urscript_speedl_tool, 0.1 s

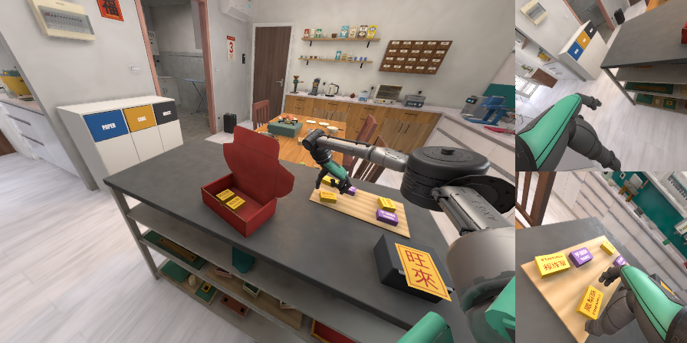R 309 400 545, 0 100 -1, 98 0 -21, 75, tips 15 1 124, 24 92 125, 6 92 126, -10 40 66, -22 39 59. L -466 255 120, 0 100 0, 42 0 -91, 96, tips 15 12 123, 23 -106 124, 6 -106 125, -10 -40 66, -22 -39 60. Base. Head -25 25. Camera 463, 3 53 85, 100 -6 0

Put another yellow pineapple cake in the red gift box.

speedl(in_tool([-0.003, 0.006, 0.090, 0.00, 0.00, -0.13]), a=5) # right
rq_move(55) # right
set_thumb([0.000, 0.000, 0.000]) # right
set_index([0.000, 0.000, 0.000]) # right
set_middle([0.000, 0.000, 0.000]) # right
set_ring([0.000, 0.000, 0.000]) # right
set_little([0.000, 0.000, 0.000]) # right
speedl(in_tool([0.000, 0.000, 0.000, 0.00, 0.00, 0.00]), a=5) # left
rq_move(0) # left
set_thumb([0.000, 0.000, 0.000]) # left
set_index([0.000, 0.000, 0.000]) # left
set_middle([0.000, 0.000, 0.000]) # left
set_ring([0.000, 0.000, 0.000]) # left
set_little([0.000, 0.000, 0.000]) # left
set_base([0.000, 0.000, 0.00])
set_head([0.00, 0.00])
